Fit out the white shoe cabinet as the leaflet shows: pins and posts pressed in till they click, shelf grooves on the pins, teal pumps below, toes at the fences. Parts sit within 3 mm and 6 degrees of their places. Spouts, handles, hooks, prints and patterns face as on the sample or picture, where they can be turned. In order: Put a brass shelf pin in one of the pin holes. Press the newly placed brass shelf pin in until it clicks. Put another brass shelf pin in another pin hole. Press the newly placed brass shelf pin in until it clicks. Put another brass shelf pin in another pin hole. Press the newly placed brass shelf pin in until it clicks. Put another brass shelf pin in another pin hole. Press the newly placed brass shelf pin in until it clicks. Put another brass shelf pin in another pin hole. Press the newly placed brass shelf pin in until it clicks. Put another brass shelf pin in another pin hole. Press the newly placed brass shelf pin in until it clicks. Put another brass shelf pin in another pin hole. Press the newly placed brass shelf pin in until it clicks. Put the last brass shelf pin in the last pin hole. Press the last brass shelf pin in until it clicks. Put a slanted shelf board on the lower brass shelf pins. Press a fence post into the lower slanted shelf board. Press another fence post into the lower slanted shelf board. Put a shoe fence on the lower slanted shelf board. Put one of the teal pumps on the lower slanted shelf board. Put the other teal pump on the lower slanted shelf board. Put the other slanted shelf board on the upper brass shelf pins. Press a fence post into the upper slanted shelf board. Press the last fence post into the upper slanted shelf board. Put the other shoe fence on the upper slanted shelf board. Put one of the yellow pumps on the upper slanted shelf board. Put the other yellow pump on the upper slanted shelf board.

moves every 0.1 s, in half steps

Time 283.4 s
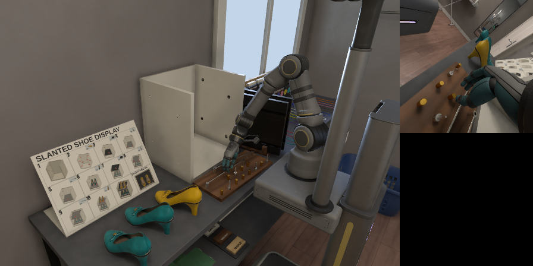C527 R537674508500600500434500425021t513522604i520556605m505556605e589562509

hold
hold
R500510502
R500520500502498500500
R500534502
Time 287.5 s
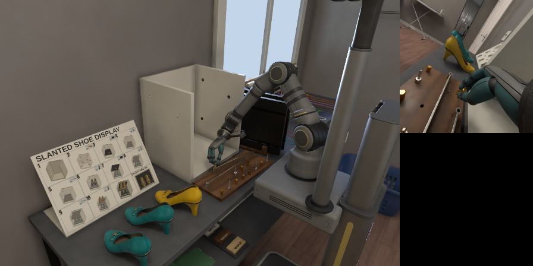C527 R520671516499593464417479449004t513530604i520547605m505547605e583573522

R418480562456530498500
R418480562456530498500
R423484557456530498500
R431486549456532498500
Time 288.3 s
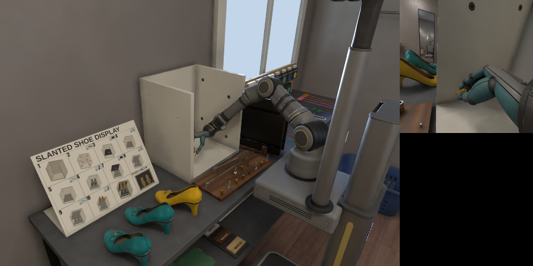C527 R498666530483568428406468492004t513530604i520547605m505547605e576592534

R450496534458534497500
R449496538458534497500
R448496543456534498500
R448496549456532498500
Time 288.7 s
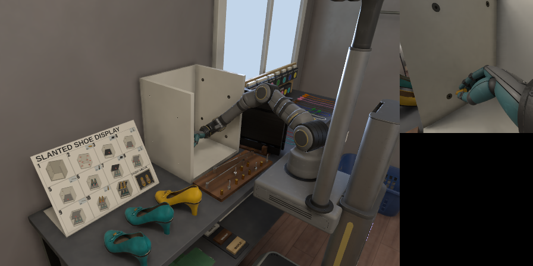C527 R490665535471551419406471516004t513530604i520547605m505547605e575600537

R445496554456532498500
R444496558457532500500
R442496559457532500500
R440494561457532500500
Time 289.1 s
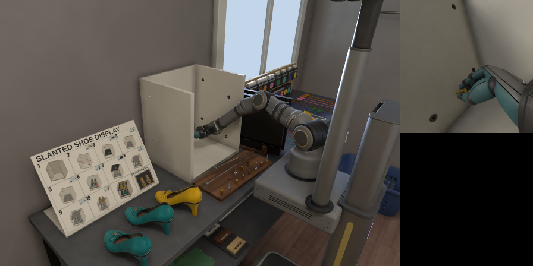C527 R480664544457531415410478537004t513530604i520547605m505547605e573609538

R438494562456532498500
R436494562456532498500
R435494558459532499500
R440496549465528498500
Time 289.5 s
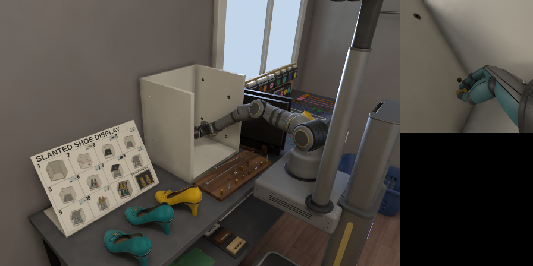C527 R470662553444513418417490555004t513530604i520547605m505547605e570619537

R445496535469524499500
R454496521477518499500
R461498507484512500500
R468498495
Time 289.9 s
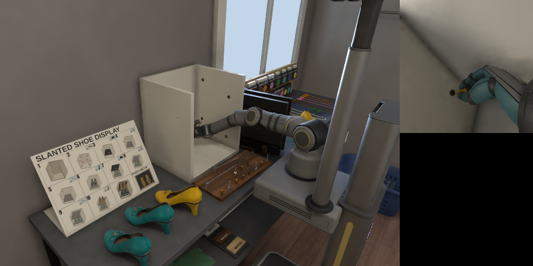C527 R462662558435502424424499565004t513530604i520547605m505547605e566626534

R477498491
R486498491498502500500
hold
R498500499500502500500
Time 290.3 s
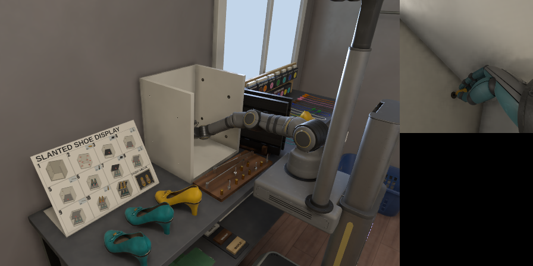C527 R459661556434500425425500566004t513530604i520547605m505547605e565628533

hold
R502498500
R502498500
hold
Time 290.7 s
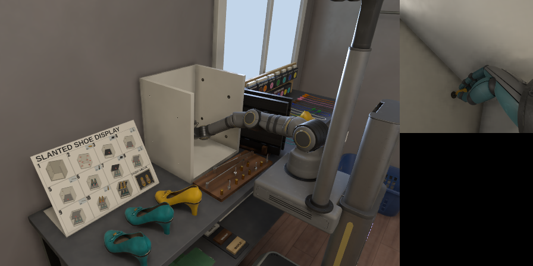C527 R459662556434500425425500566004t513530604i520547605m505547605e565627533

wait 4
R502498500
hold
hold
hold
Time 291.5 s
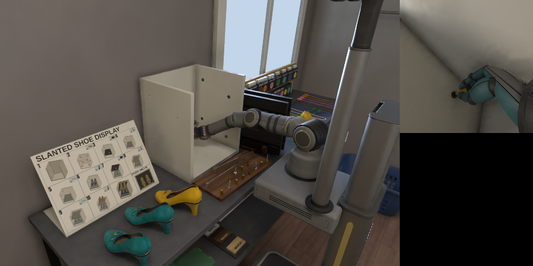C527 R459661556434500425425500566004t513530604i520547605m505547605e565627533

hold
R497498495503500497500t500512496i499494498m500493497
R494496491507498494500t500513496
R489498490507498494500
R490500492
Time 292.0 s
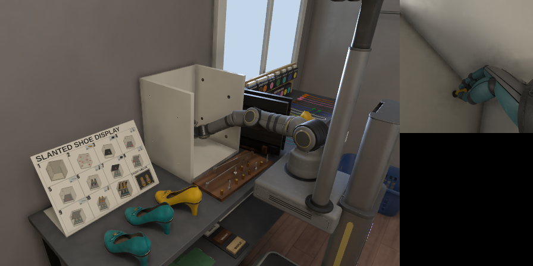C527 R458661555434504425425500566004t513531604i520546605m506548605e565626533

R488500494
R490502494
R487500487
R485500481
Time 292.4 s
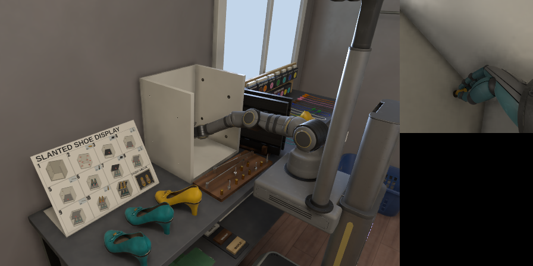C527 R456662554434504425424500566004t513531604i520546605m506548605e563627532

R487498480
hold
R492498485
hold
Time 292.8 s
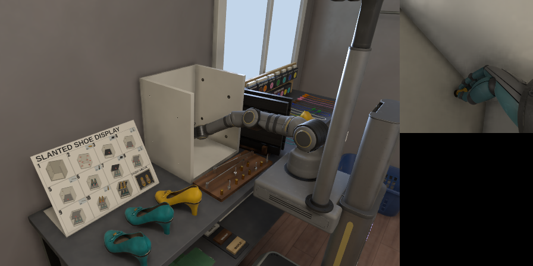C527 R456662553434505425425500566004t513531604i520546605m506548605e563626532

hold
hold
R499498494t500507498i499497499m499496498
R502498500t501500500i500500501m500499500
R502500501t500499500i500501500m500501500
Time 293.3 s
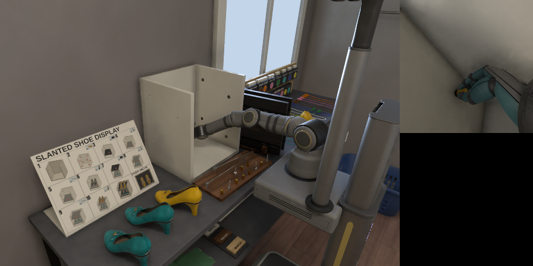C527 R456662553434504425425500566005t513530604i520547606m506548605e563626532

R503500505t500498500i500502500m501502500
R511500512t500498500i500502499m500502500
R517500519t500498500i500503500m500503500
R523500519t500493500i500508500m500507500
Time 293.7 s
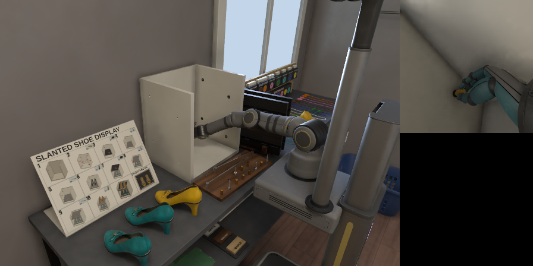C527 R457662555435504424424500565011t512527605i520550605m506551605e564627532

R524502515t500495500m500506500
R525506502t500496500
R523510495
R518510488i500501500
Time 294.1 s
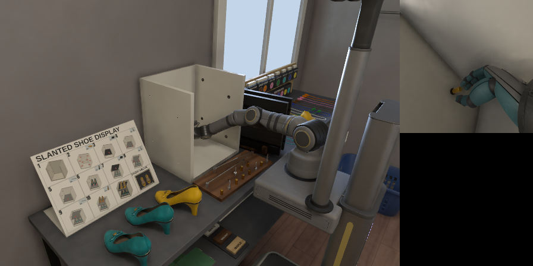C527 R461663555435504425424500566021t512523605i520556605m506557605e566625534

R507506486
R501502485m499500500e498490500
R495500487e494490493
R492500485
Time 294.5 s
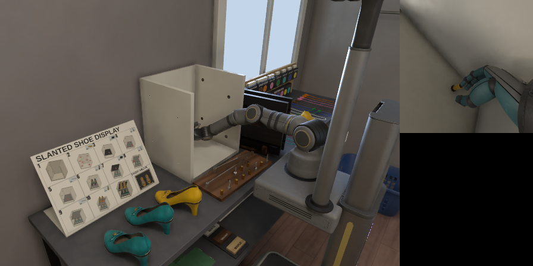C527 R461664554434504425425500566022t512522605i520556605m505557605e567623535

R490500482
R487500478
R484500475i500502501
R482500473i500505502
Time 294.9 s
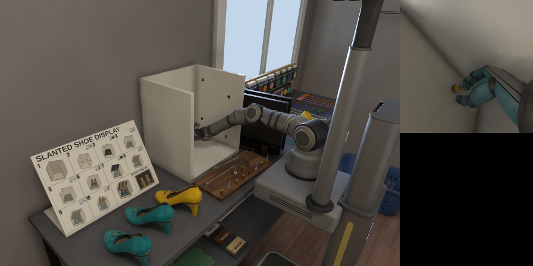C527 R461663553434504425425500566019t512522605i519551603m505557605e566622534

R481502472i500507503
Ri501510503
R483502473i501512504
Ri501515504
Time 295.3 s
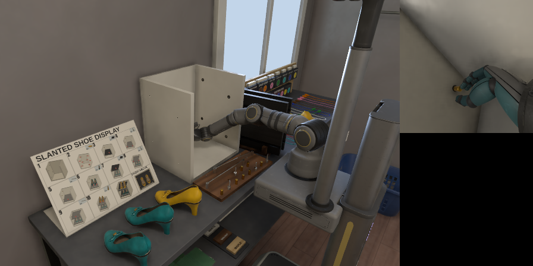C527 R461663553433504426426500567018t512522605i519548603m505557605e566622534

Ri502517505
Ri502518505
Ri502520505
Ri503522504
R478502474i503523504
R476502475i503525504
R472502476i503526504
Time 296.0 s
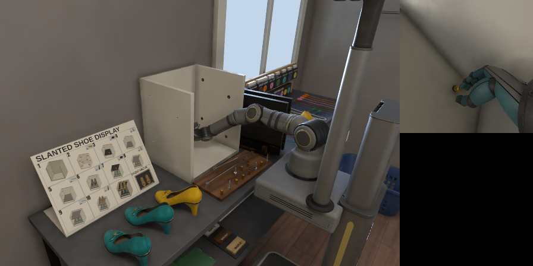C527 R461663554433504426426500567019t512522605i519550604m505557605e566622534

Ri503528503
R476504475501496498500i502521501
hold
hold
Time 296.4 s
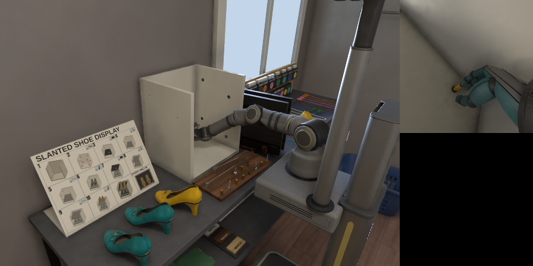C527 R460663554433504426426499567022t512522605i520558606m505557605e565623534

hold
Ri502520500
hold
R481504472i501519500
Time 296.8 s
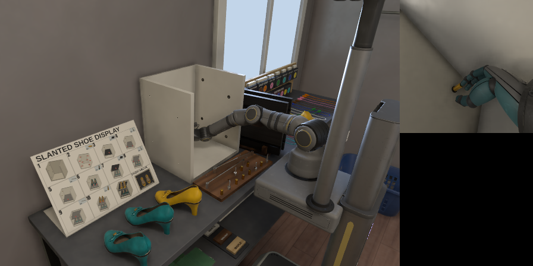C527 R460663554433504426426499567023t512522605i520558605m505557605e565623534

R483504469
R485504469
R485504469i501517502
hold
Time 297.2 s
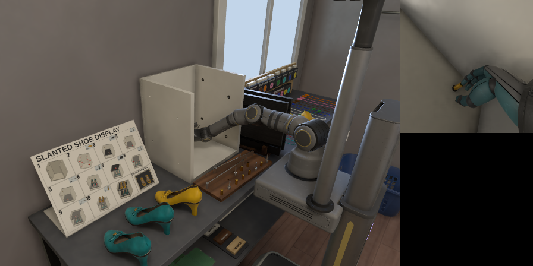C527 R460663553432504426426499568024t512522605i521561605m505557605e566622534

Ri501514502
Ri500513502
Ri500512502
Ri500511501
Ri500511501
Ri500510501
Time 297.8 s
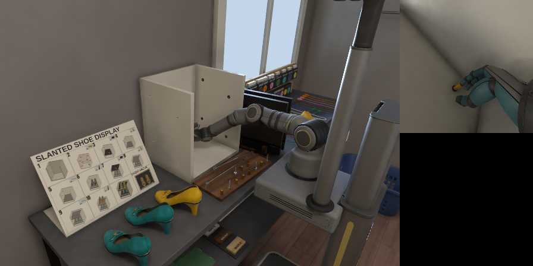C527 R460663553432503427427499568024t512522605i521560606m505557605e566622534

R480504468i500509501
R482506465
R484506465i500508501
R483506463i500507500
R484506465i499505500
